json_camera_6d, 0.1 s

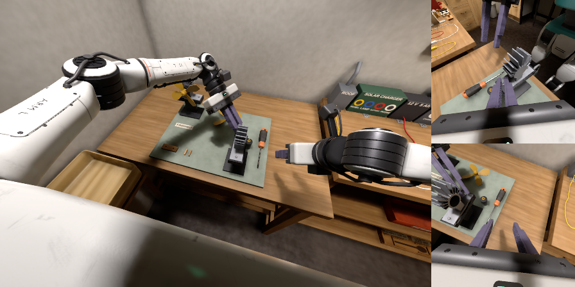R 233 35 484, 1 8 100, 100 2 -1, 56. L 94 -35 554, 50 83 25, -71 56 -42, 8. Base. Head 15 53. Camera 556, 0 -60 -80
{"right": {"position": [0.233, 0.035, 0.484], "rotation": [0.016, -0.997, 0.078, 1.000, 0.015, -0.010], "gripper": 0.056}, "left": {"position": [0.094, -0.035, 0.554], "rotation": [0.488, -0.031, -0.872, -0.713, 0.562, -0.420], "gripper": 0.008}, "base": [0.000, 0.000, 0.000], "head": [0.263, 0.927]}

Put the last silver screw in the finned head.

{"right": {"position": [0.233, 0.035, 0.484], "rotation": [0.016, -0.997, 0.078, 1.000, 0.015, -0.010], "gripper": 0.056}, "left": {"position": [0.094, -0.035, 0.554], "rotation": [0.487, -0.031, -0.873, -0.713, 0.562, -0.418], "gripper": 0.018}, "base": [0.000, 0.000, 0.000], "head": [0.264, 0.926]}
